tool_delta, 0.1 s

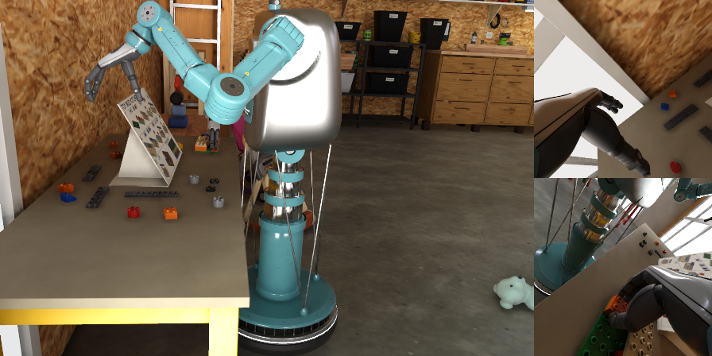R -198 477 1876, -1 100 0, 8 0 -100, 25, tips 15 25 124, 22 66 125, 4 66 125. L -381 182 1186, 0 100 0, 99 0 17, 96, tips 15 12 123, 21 -106 124, 4 -106 125. Base. Camera 1223, 1 31 95, 100 -5 0

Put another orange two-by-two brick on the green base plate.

R500500502500500500486t501508498i499495499m499497499 L501499500 B500500500
